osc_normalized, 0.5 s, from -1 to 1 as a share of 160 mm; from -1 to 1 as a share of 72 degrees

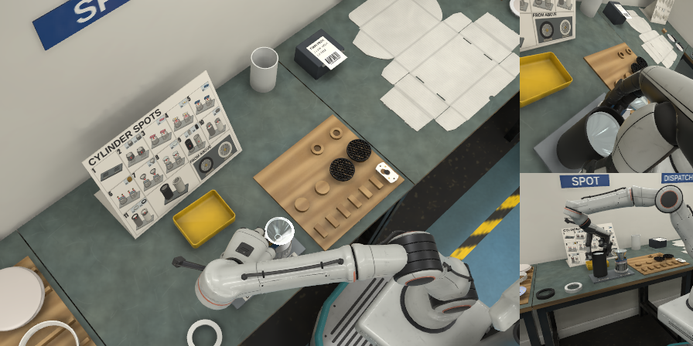R 505 326 139, -1 0 -100, 23 -97 0, 89, tips 22 11 177, 34 120 178, 9 121 178, -14 59 85, -31 57 79. Base. Camera 214 678 1566, 26 -36 -89, -76 -65 4

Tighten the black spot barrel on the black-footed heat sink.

[0.003, 0.001, 0.003, 0.004, -0.003, 0.651, -0.30, 0.000, 0.000, 0.000, 0.000, 0.000, 0.000, 0.000, 0.000, 0.000, 0.001, -0.005, 0.034, 0.004, -0.003, 0.019, 0.000, 0.000, 0.000]
